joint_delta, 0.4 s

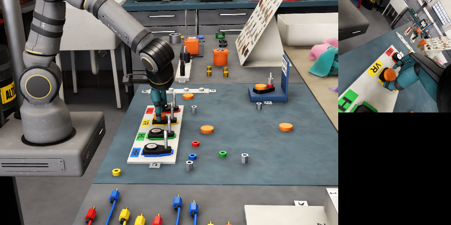R joints -12 10 -31 119 42 72 -129, 373 10 32, 0 0 -100, 0 100 0, 28, tips 13 11 104, 13 67 105, 6 37 59. Torso joints 470. Base. Camera 504 -1091 469, -9 93 -37, 100 8 -4

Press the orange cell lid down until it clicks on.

R503491496490490515509501t500499500i500500500m500500503
